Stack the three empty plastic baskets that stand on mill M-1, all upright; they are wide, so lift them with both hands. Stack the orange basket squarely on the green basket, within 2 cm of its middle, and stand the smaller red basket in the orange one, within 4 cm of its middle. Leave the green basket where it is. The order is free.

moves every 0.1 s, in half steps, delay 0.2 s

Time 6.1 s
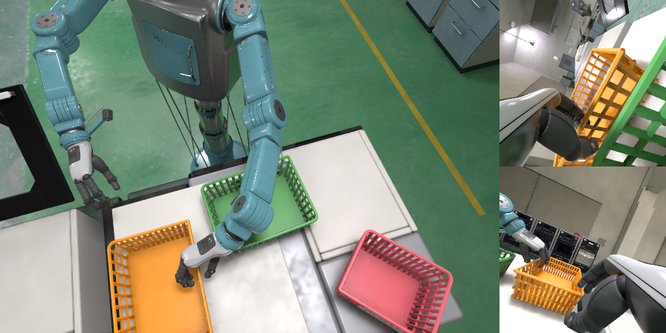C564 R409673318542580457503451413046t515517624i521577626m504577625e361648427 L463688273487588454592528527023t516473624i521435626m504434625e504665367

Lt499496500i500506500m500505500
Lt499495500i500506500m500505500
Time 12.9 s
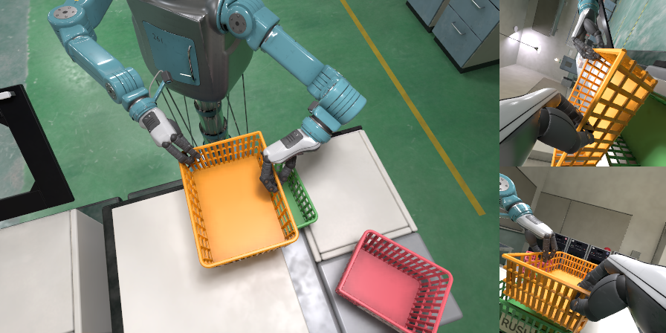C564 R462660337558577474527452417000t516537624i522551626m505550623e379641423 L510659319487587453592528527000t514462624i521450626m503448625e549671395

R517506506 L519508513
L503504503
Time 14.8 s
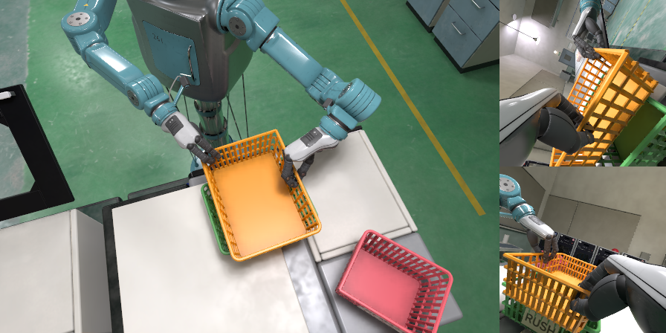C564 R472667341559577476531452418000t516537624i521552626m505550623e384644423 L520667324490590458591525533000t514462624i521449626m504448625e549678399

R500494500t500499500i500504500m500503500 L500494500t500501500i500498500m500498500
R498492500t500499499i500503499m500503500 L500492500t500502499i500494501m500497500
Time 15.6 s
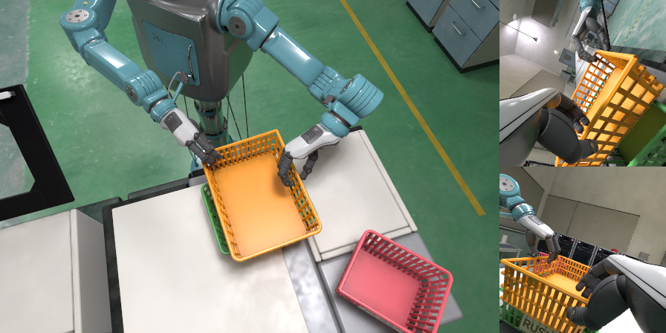C564 R472663341559577476530452418033t515522624i521571625m505567625e385642423 L520663324490590458591525533031t515477624i521430625m504433625e550675398

R542500564489482495500 L576490449498468500500
R548514573487480495500 L584502442496466499500
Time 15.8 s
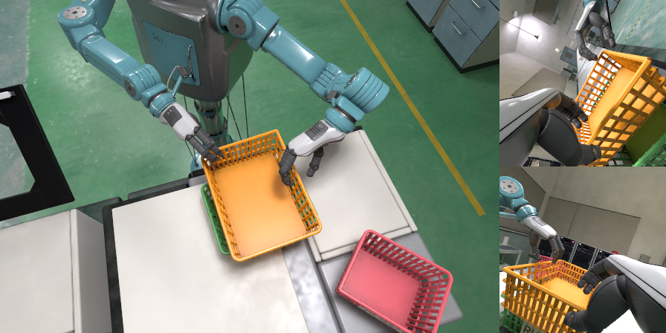C564 R473659343560577476532450420045t515517624i522577625m505576625e384640423 L523659322492590457589525537045t515484624i521423625m504424625e551671398

R551522578487480493500 L586508441496464499500
R551522578487480493500 L586510441497464497500
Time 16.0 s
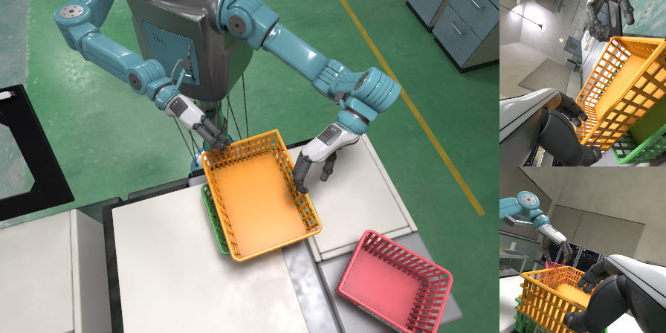C564 R478659349562575477536446424046t515517624i522577625m505577625e382640423 L531657317497590456585526547046t515484624i521423625m504423625e552667397

R551524578485478494500 L586516443497464497500
R551524576485478494500 L584522442496464499500
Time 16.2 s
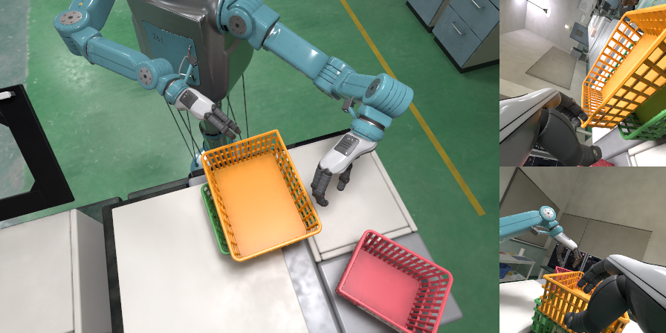C564 R483661358566572478540442429046t515517624i522577625m505577625e380645423 L540658310503589455578526557046t515484624i521423625m504422625e552665397

R550522574487480495500 L580532443496466499500
R548520572487480495500 L574542448496468499500e505470497
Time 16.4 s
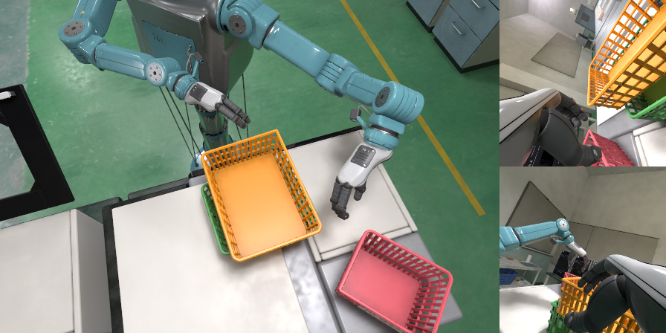C564 R489663366569569479544437436046t515516624i522577625m505577625e380652423 L550659304509589455570526566046t515484624i521423625m504422625e553662397

R541518561489482495500 L557548460498474500500
R532516547493486496500 L540546473498482500500
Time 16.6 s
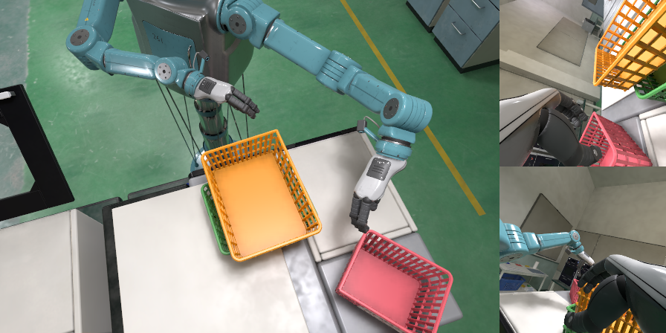C564 R494665374572567481547433442046t515516624i522577625m505577625e381659423 L558663298515589456562527574046t515484624i521423625m504422625e553658396

R518508527497492497500 L520530484
L506514493499498498500
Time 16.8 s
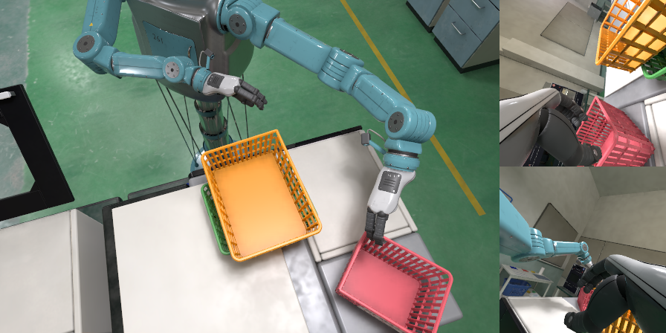C564 R499667381574565483549430449046t515516624i522577625m505577625e383663424 L565668294519588457554527580046t515484624i521423625m504422625e554656396

L500502498
hold
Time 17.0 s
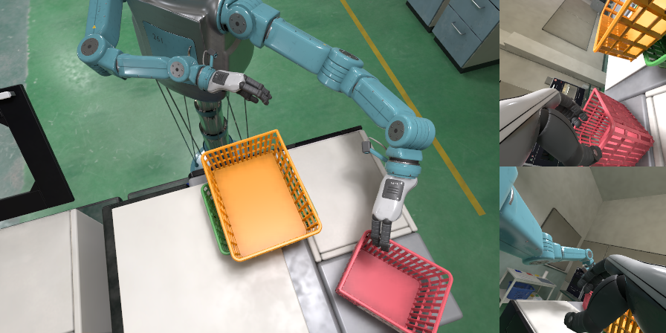C564 R501668384575564484550428452046t515516624i522577625m505577625e384666424 L568671293521588457551527581046t515484624i521423625m504422625e553656396

hold
L498518500t500496500i500503500m501503500
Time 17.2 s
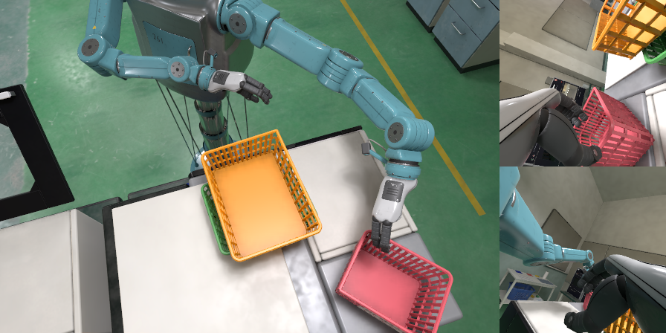C564 R501668384576563484550428452046t515516624i522577625m505577625e384666424 L568671292521588457551527581046t515484624i521423625m504422625e553656396

L498536500t500494500i500505500m501505500
L500546500m500505500
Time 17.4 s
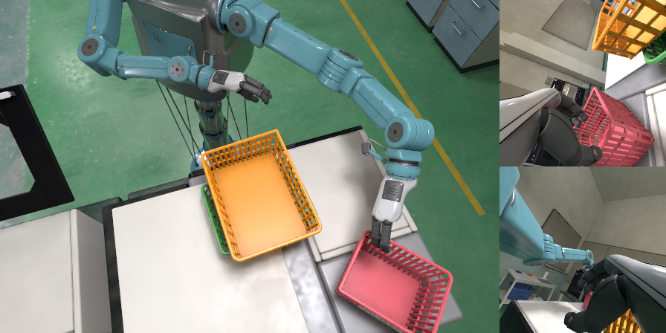C564 R501668384576563484550428452046t515516624i522577625m505577625e384665424 L568671292521588457551527581046t515484624i521423625m504422625e553656396

L500544500500498502500t500496500i500505500m500505500
L500540500t500497500i500505500m500505500
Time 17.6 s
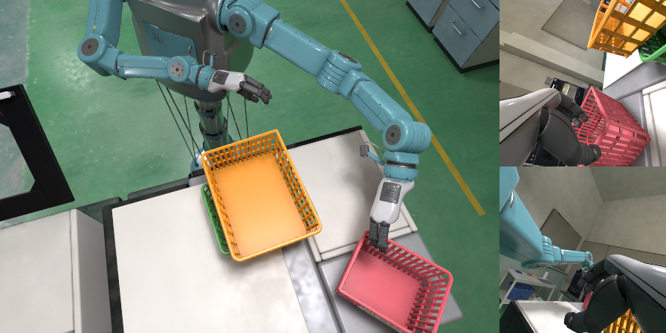C564 R501668384576563484550428452046t515516624i522577625m505577625e384665424 L568675292521588457551527581041t515481624i521425625m504425625e553659396

L500532500t500497500i500505500m500505500
L500518500t500497500i500505500m500505500
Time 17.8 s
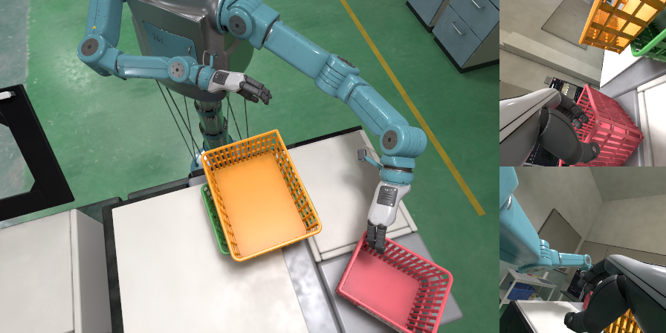C564 R501668384576564484550428452046t515516624i522577625m505577625e384665424 L568680292521588457551528582035t515478624i521428625m504428625e552663396

Lt500497500i500505500m500505500
Lt500497500i500505500m500505500
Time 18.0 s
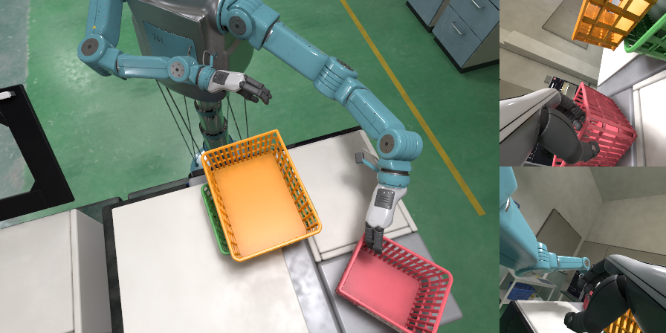C564 R501668384576564484550428452046t515516624i522577625m505577625e384665424 L568683292521588457550528582030t516477624i521431625m504431625e552665397

L500500500t499497500i500505500m500505500
Lt499496500i500505500m500505500
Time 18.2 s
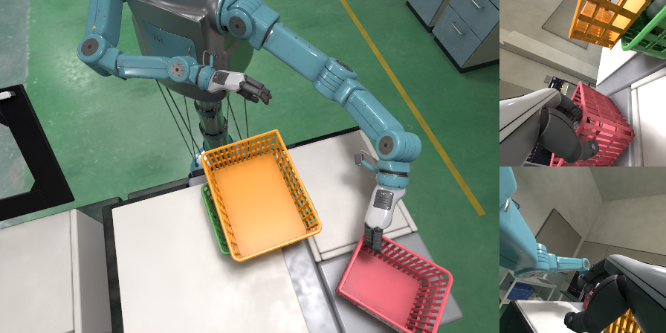C564 R501668384576564484550428452046t515516624i522577625m505577625e384665424 L568684292521588457550528582025t516475624i521434625m504434625e552666397

Lt500496500i500505500m500505500
Lt500496500i500505500m500505500
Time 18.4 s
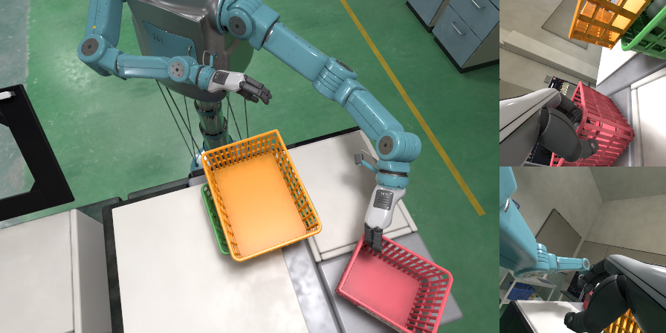C564 R501668384576563484550428452046t515516624i522577625m505577625e384665424 L568684292521588457550528582021t515473624i521437625m504437625e552666397

Lt500496500i500505500m500505500
Lt500496500i500505500m500505500
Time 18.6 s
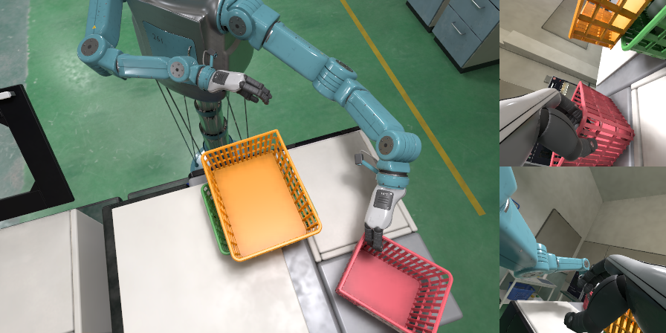C564 R501668384576563484550428452046t515516624i522577625m505577625e384665424 L568684292521588457550528582015t515471624i521441625m504441625e552666397

Lt500496500i500506500m500505500
Lt500496500m500504500
